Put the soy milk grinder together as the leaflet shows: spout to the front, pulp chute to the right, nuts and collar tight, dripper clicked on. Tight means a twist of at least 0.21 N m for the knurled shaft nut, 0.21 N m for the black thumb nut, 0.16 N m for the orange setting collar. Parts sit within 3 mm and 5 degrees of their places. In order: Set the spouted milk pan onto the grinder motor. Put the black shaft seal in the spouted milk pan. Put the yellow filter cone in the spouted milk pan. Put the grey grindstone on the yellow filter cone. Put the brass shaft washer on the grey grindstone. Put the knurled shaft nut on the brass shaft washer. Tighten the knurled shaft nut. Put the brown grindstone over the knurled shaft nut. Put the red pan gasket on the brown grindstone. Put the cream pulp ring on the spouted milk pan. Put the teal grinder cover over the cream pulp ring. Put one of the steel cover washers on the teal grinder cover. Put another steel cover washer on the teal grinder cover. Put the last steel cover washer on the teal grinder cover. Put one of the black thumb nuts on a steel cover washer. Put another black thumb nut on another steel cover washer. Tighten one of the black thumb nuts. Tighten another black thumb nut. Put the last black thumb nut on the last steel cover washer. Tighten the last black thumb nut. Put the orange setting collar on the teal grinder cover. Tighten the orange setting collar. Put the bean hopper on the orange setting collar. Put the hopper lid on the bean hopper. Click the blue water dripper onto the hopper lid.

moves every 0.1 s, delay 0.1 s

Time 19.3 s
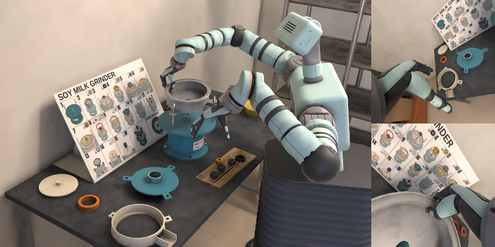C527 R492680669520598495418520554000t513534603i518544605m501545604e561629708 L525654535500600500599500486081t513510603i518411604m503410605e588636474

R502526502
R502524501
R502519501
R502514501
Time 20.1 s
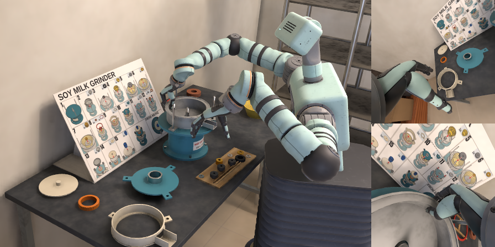C527 R492697669520598494418520554000t513535603i518544605m502546604e560637708 L525654535500600500599500486081t513510603i518411604m503410605e588636474

hold
hold
R502499501500500500500t505526485i498481490m502492496 Lt500498501i500502501m500503500
Rt501510496i499493497m501497499 Lt500492501i500508501m500508500
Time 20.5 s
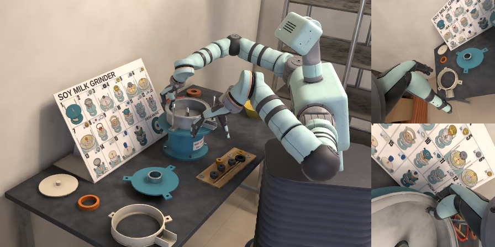C527 R493697670519598494418519554000t513534603i518544605m502546604e560637709 L525654535500600500599500486081t513510603i518411604m503411605e588636474

Rt500499500i500501500m500501500 L502498501500499500500t500489501i500511501m500512500
Rt500499500i500501500m499501500 Lt500488500i500512500m500512500
Rt500498500i500501500m499501500 Lt500495501i500502500m500501500
Rt500498500i500501500m500502500 L502498500500501500500t500481500i500511501m500506500
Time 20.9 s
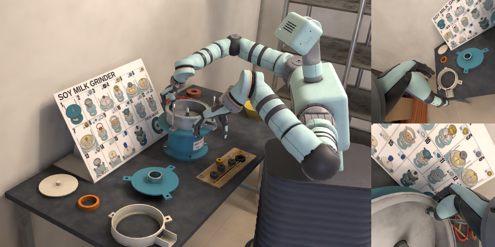C527 R493697670519598494418519554002t513532603i518547605m501548605e560637709 L525654535500600500599500487062t513498605i518424605m504423605e588635474

Rt500494500i500506499m500506499 Lt500497500i500503500m500504500
Rt500488501i500514499m501512500 Lt501486499i500509500m500506500
Rt500487501i500515500m501513501 Lt500506499i500497499m500501500
Rt500490501 Li500498500
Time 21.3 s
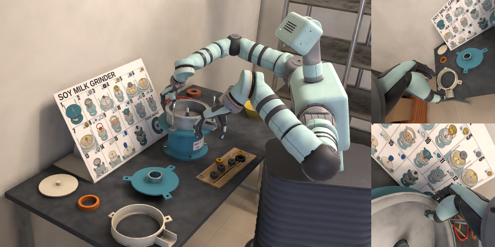C527 R493697670520598494418520554023t512522604i518558605m502558605e560637708 L525654535500600500599500486046t513487605i518430606m504427605e588636474

Rt500494501i500504501m501504501
Ri500501500m501501500 Lt500503500i500499500
Lt500501500
R501496500
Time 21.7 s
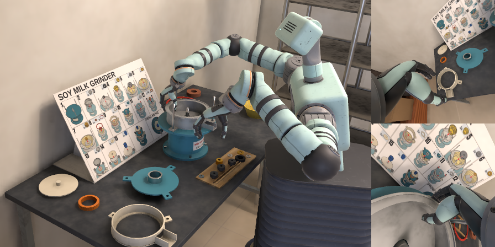C527 R493697670520598494418520554033t512516605i518563605m503562605e560637708 L525654535500600500599500486055t513494604i518427606m504427605e588636474

R501487500
R501476500
R502471500
R503469501500501500500e502489499
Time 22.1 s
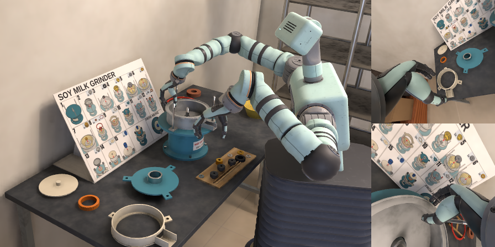C527 R493689669520598494418520554034t512516605i518563605m503562605e561632708 L525654535500600500599500486055t513494604i518427606m504427605e588636474

R506463504
R511457508
R522457514
R532459520
